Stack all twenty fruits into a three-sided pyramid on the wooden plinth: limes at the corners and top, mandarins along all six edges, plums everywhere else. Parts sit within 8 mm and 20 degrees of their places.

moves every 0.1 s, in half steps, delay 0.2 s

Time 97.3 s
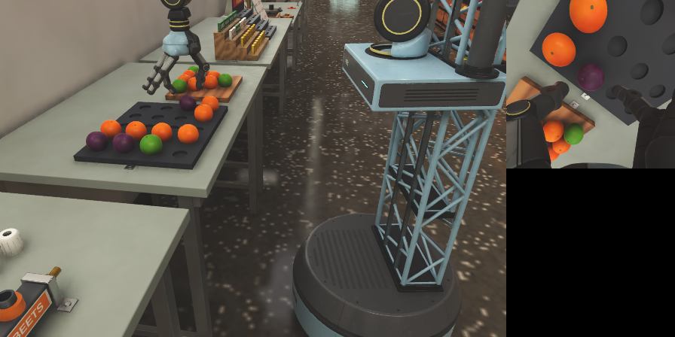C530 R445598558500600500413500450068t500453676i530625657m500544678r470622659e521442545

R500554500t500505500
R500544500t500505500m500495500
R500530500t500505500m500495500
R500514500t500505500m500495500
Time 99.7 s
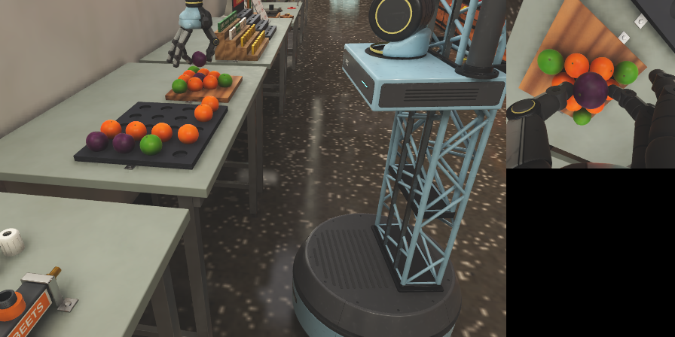C530 R450589613500600499410500457050t500462676i530596676m500535678r470601674e528447569

hold
R500498500
R500502500
R500514500
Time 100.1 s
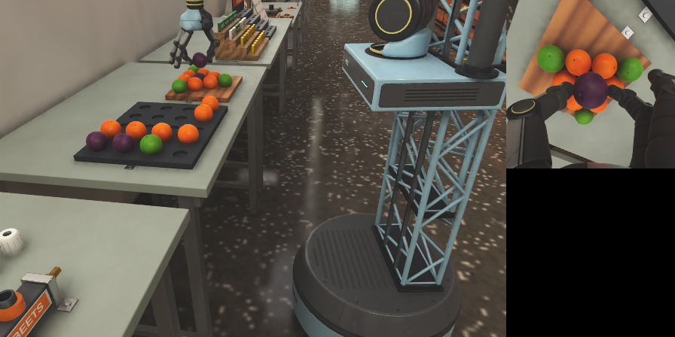C530 R450590614500600500409500458050t500462676i530595676m500535678r470599675e528447570

R500530500
R500540500
R498540499t500505499m500491498
R499530497t500502500m500497500
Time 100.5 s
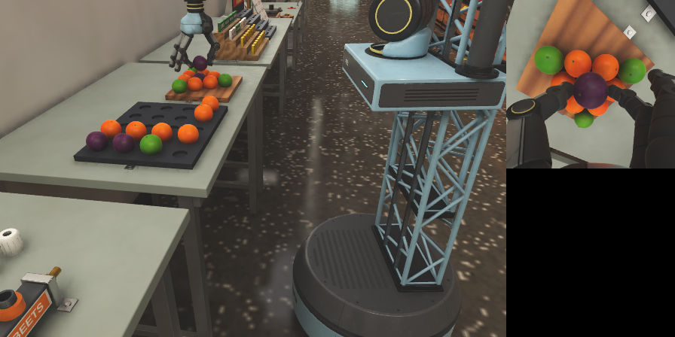C530 R450595614500600500409500458050t500462676i530595676m500535678r470599675e526449571

R500518500t500499500m500501500
R500506500500500500500
Rt500499500
Rt500499500m500500499
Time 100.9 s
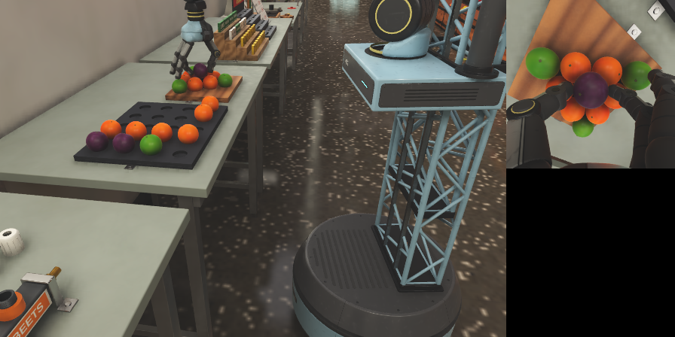C530 R450600614500600500409500458054t500461676i530595676m500537678r470599675e524452572

Rt500497500m500503500
Rt500493500i500510495m500507500r500508495
R500488500t500492499i500517491r500514491
R500472500t500496500i500521487r500519487
